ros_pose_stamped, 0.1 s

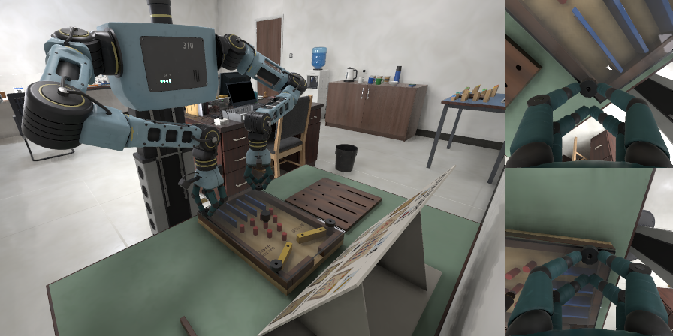R 303 -47 843, 0 0 -100, -99 -14 0, 20, tips 18 -17 130, 19 19 131, -19 7 127, -19 -7 127. L 290 164 842, 0 0 -100, -67 -74 0, 19, tips 19 17 130, 19 -18 131, -19 -6 126, -19 7 127. Base. Camera 859 -374 1256, -68 61 -41, 67 74 -2
right_pose: {position: {x: 0.3033, y: -0.0474, z: 0.8432}, orientation: {x: 0.755, y: -0.656, z: 0.002, w: 0.001}}
right_gripper: {position: 0.0197}
right_thumb: {thumb_x: 0.0182, thumb_y: -0.0168, thumb_z: 0.1301}
right_index: {index_x: 0.0186, index_y: 0.0191, index_z: 0.1307}
right_middle: {middle_x: -0.0186, middle_y: 0.0069, middle_z: 0.1267}
right_ring: {ring_x: -0.0186, ring_y: -0.0070, ring_z: 0.1265}
left_pose: {position: {x: 0.2896, y: 0.1638, z: 0.8416}, orientation: {x: -0.932, y: 0.362, z: -0.001, w: 0.002}}
left_gripper: {position: 0.0192}
left_thumb: {thumb_x: 0.0186, thumb_y: 0.0172, thumb_z: 0.1303}
left_index: {index_x: 0.0186, index_y: -0.0181, index_z: 0.1309}
left_middle: {middle_x: -0.0186, middle_y: -0.0059, middle_z: 0.1265}
left_ring: {ring_x: -0.0186, ring_y: 0.0074, ring_z: 0.1268}
base: {forward: 0.0000, left: 0.0000, turn_left: 0.000}

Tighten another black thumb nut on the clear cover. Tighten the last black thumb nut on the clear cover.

right_pose: {position: {x: 0.3102, y: -0.0484, z: 0.8439}, orientation: {x: 0.621, y: -0.784, z: 0.002, w: 0.002}}
right_gripper: {position: 0.0039}
right_thumb: {thumb_x: 0.0187, thumb_y: 0.0049, thumb_z: 0.1197}
right_index: {index_x: 0.0186, index_y: -0.0159, index_z: 0.1113}
right_middle: {middle_x: -0.0186, middle_y: -0.0136, middle_z: 0.1134}
right_ring: {ring_x: -0.0186, ring_y: 0.0137, ring_z: 0.1133}
left_pose: {position: {x: 0.2970, y: 0.1688, z: 0.8421}, orientation: {x: -0.823, y: 0.568, z: -0.001, w: 0.001}}
left_gripper: {position: 0.0035}
left_thumb: {thumb_x: 0.0186, thumb_y: -0.0049, thumb_z: 0.1198}
left_index: {index_x: 0.0186, index_y: 0.0158, index_z: 0.1114}
left_middle: {middle_x: -0.0186, middle_y: 0.0135, middle_z: 0.1137}
left_ring: {ring_x: -0.0186, ring_y: -0.0137, ring_z: 0.1139}
base: {forward: -0.0001, left: 0.0000, turn_left: 0.000}
